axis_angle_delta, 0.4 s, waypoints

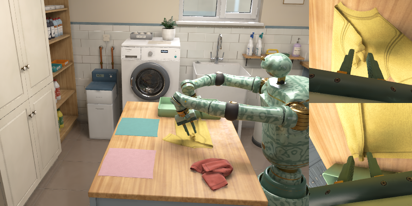R 539 -152 49, -39 -2 -92, 92 5 -39, 30. L 597 85 52, -39 -3 -92, 92 2 -39, 30. Base. Camera 721 1539 778, 6 -93 -36, -100 -6 1

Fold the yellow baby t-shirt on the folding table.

right position: 4.3 0.2 4.9; rotation: 0.06 -1.00 0.00 23.1
left position: 1.9 0.0 5.0; rotation: 0.05 -1.00 0.00 23.2
base: 0.1 0.0 0.0
